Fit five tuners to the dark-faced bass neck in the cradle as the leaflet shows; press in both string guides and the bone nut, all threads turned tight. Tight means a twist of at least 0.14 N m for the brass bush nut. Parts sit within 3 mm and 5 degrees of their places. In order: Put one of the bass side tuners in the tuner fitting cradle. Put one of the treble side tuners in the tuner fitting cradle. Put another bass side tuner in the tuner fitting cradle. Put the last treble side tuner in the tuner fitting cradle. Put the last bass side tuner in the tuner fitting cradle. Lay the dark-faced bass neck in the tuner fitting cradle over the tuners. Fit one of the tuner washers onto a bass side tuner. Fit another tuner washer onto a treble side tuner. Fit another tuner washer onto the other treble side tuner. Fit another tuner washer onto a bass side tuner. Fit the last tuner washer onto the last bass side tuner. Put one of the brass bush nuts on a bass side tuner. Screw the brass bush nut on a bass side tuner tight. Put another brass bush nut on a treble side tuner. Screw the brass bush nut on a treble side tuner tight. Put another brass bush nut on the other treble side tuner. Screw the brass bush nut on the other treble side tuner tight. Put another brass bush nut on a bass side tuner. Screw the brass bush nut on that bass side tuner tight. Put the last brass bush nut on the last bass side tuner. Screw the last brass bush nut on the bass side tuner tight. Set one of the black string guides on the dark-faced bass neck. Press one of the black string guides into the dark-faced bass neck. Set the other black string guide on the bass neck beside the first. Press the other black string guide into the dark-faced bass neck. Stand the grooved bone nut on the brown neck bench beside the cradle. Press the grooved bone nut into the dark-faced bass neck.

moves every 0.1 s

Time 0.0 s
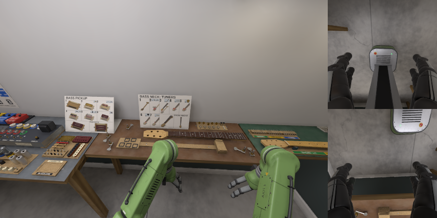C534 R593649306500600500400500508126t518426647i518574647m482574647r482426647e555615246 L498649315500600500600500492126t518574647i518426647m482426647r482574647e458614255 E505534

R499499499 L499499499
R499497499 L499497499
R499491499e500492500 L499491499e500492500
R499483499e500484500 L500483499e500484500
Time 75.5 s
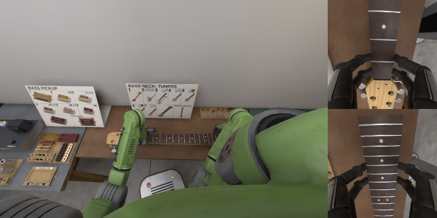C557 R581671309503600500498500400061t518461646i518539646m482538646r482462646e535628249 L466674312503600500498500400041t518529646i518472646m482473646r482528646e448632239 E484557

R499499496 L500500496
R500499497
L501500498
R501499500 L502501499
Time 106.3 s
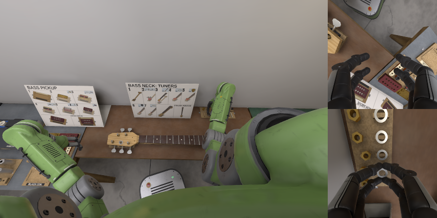C557 R583680361500600501498501400000t519493646i518507647m482505647r482492647e554626290 L374658288500600500422500437055t519536647i518464647m482464647r482535647e432613241 E484557

R489474494
R479475489
R468475484
R456475479
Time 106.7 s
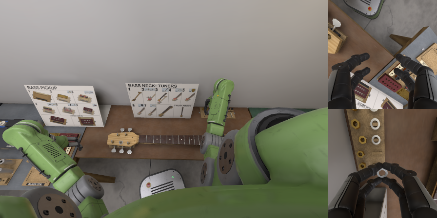C557 R572670357500600501498501400000t519493646i518507647m482505647r482492647e550625285 L374658288500600500422500437055t519536647i518464647m482464647r482535647e432613241 E484557

R449475475499500500500
R445477475
R443480476
R441485478
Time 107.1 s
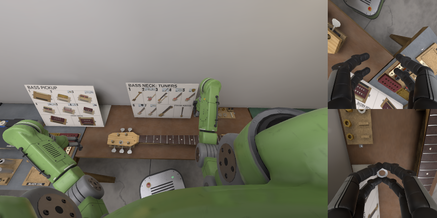C557 R552661348501600501498501400000t519493646i518507647m482505647r482492647e543624275 L374658288500600500422500437055t519536647i518464647m482464647r482535647e432613241 E484557

R439490480
R438494482
R437496482
R437499483
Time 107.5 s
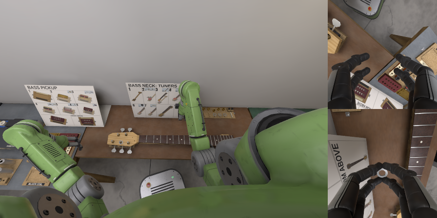C557 R523658339501600501498501400000t519493646i518507647m482505647r482492647e539623269 L374658288500600500422500437055t519536647i518464647m482464647r482535647e432613241 E484557

R437501484
R437502485
R436503486
R437504486
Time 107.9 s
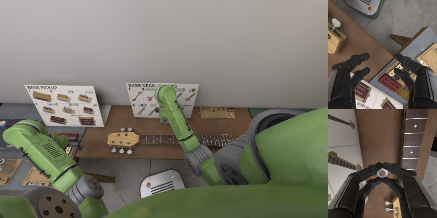C557 R496659334501600500498500400000t519493646i518507647m482505647r482492647e533624271 L374658288500600500422500437055t519536647i518464647m482464647r482535647e432613241 E484557

R437504486
R437503486
R436503485
R436502485
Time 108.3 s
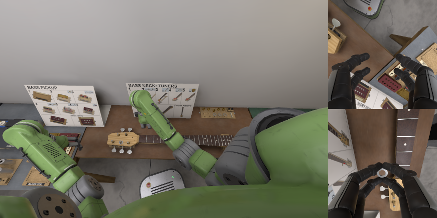C557 R469661328501600500498500400000t519493646i518507647m482505647r482492647e522625277 L374658288500600500422500437055t519536647i518464647m482464647r482535647e432613241 E484557

R436502486
R437502486
R438503486
R440502486
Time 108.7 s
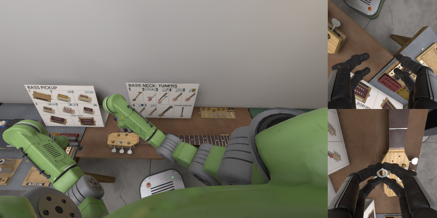C557 R442662322502600500498500400000t519493646i518507647m482505647r482492647e505624282 L374658288500600500422500437055t519536647i518464647m482464647r482535647e433613241 E484557

R444503487
R455507489
R468513492
R483518495
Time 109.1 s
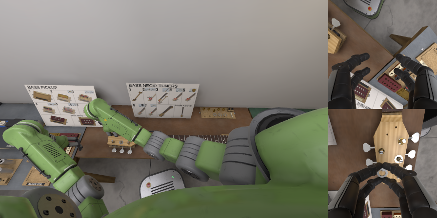C557 R425667319502600500498500400000t519493646i518507647m482505647r482492647e492619283 L374658288500600500422500437055t519536647i518464647m482464647r482535647e433613241 E484557

R493519498
R499512499
R501504499
hold
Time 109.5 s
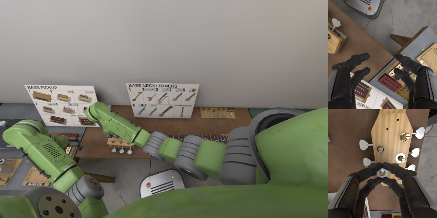C557 R424671318500600500498500400000t519493646i518507647m482505647r482492647e491619283 L374658288500600500422500437055t519536647i518464647m482464647r482535647e433613241 E484557

hold
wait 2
R502499500
hold
R502500500
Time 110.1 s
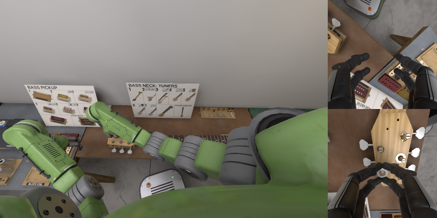C557 R424671318500600500498500400000t519493646i518507647m482505647r482492647e492619283 L374658288500600500422500437055t519536647i518464647m482464647r482535647e433613241 E484557

hold
hold
hold
R502500499
R502502499
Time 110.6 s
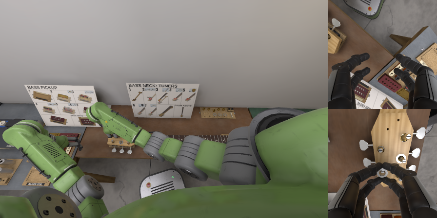C557 R424671318500600500498500400000t519493646i518507647m482505647r482492647e492619283 L374658288500600500422500437055t519536647i518464647m482464647r482535647e433613241 E484557

R501506499
R501508499
R501508499
R501506499
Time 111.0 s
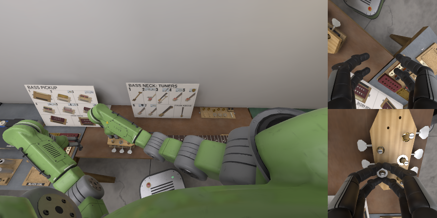C557 R424675318500600500498500400000t519493646i518507647m482505647r482492647e492620283 L374658288500600500422500437055t519536647i518464647m482464647r482535647e433613241 E484557

R501504499
R501502499
R502501499t500499500i500500499m500500499r500501499
Rt500495500i500504500m500505499r500496499
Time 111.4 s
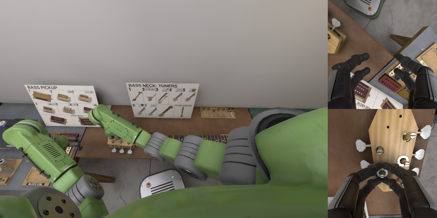C557 R424676318500600500498500400000t519493646i518507646m482506647r482492647e492620283 L374658288500600500422500437055t519536647i518464647m482464647r482535647e433613241 E484557

Rt500492500i500507500m500509499r500493499
R501499500i500507500r500493500
Ri500505500
hold
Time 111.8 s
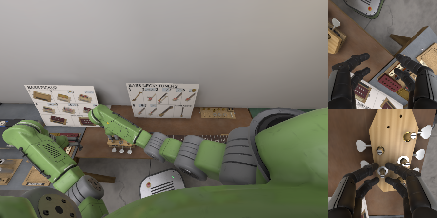C557 R424676318500600500498500400013t519485646i518515646m482514646r482485646e492620283 L374658288500600500422500437055t519536647i518464647m482464647r482535647e433613241 E484557

hold
hold
R501487499
R502474499
R508469501
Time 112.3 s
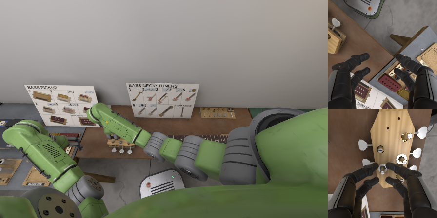C557 R424671318500600500498500400013t519485646i518515646m482514646r482485646e492619283 L374658288500600500422500437055t519536647i518464647m482464647r482535647e433613241 E484557

R517471502
R532479506
R546489509
R558495511
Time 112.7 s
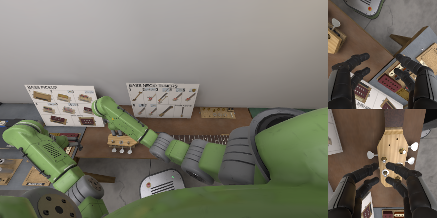C557 R436662321499600500498500400014t519485646i518515646m482514646r482485646e500623282 L374658288501600500422501437055t519536647i518464647m482464647r482535647e433613241 E484557

R563497512
R566498512
R566498512
R565498513
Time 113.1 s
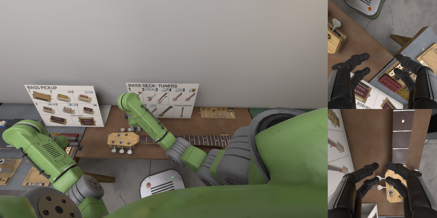C557 R462661326499600500498500400014t519485646i518515646m482514646r482485646e517627278 L374658288501600500422500437055t519536647i518464647m482464647r482535647e432613241 E484557

R565498513
R565498513
R566498513
R566498513
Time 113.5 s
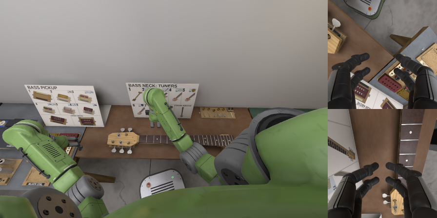C557 R489660332499600500498500400014t519485646i518515646m482514646r482485646e530626273 L374658288501600500422501437055t519536647i518464647m482464647r482535647e432613241 E484557

R565498512
R565498512
R566497513500500499500
R566497513
